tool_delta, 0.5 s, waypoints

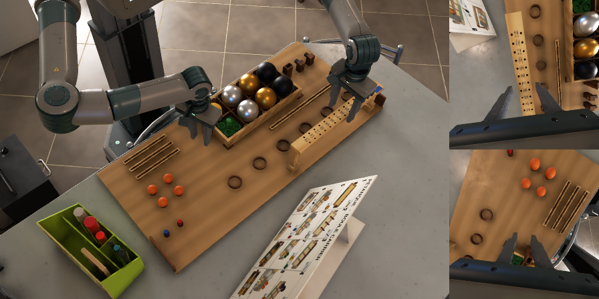R -76 1176 770, 0 100 0, -85 0 52, 37. L 352 1118 830, 0 100 0, -64 0 77, 62. Base. Camera 2181, 0 85 53, 100 0 0

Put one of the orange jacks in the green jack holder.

R640535536500500527507 L501500500 B500500500
